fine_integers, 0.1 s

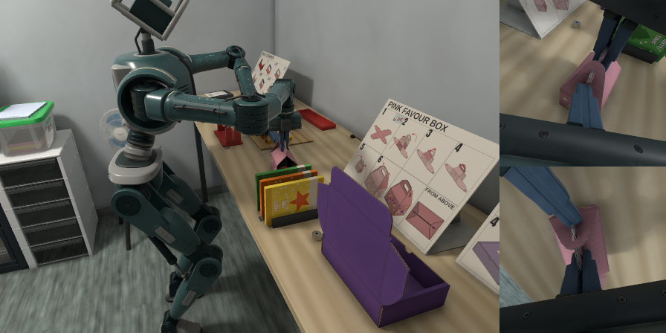R 455 -110 100, 0 -1 -100, 100 3 0, 3. L 451 -51 89, 36 -78 -51, -91 -42 -1, 0. Base. Camera 249 -1180 588, 7 89 -46, 99 -10 -4
45542,-10984,10043,21843,22483,-63,275,45099,-5090,8897,19696,-12725,11378,0,0,0,0

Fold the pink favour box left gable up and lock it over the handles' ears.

45546,-10768,10044,21836,22538,-100,419,45095,-4842,8906,19643,-12733,11378,0,-6,-5,-1
